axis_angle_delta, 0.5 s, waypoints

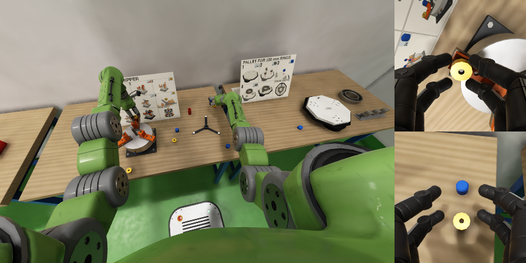R 797 -290 71, 76 14 -63, 17 -98 0, 45, tips 18 -31 146, 18 31 146, -18 31 146, -18 -30 146. L 686 246 142, 0 0 -100, -87 -49 0, 19, tips 18 18 147, 18 -18 147, -18 -18 147, -18 15 146. Base. Camera 106 -15 741, 54 -11 -83, -21 -98 0

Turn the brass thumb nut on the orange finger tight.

right position: 0.0 0.0 0.0; thumb: 0.0 0.0 0.0; index: 0.0 0.0 0.0; middle: 0.0 0.0 0.0; ring: 0.0 0.0 0.0
left position: -0.1 0.0 -0.1; rotation: 0.00 0.00 1.00 63.9; gripper: 2.0; thumb: 0.0 0.0 0.0; index: 0.0 0.0 0.0; middle: 0.0 0.0 0.0; ring: 0.0 0.3 0.1
base: 0.0 0.0 0.0
